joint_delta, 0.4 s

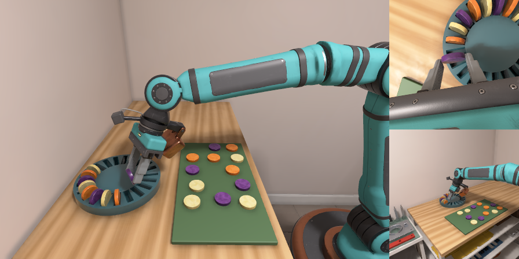R joints 0 14 86 16 57 144, 887 50 95, 38 23 -90, 51 -86 0, 43. Base. Camera 757 515 455, -5 -89 -45, -100 5 1

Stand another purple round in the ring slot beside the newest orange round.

R501497527538427484496
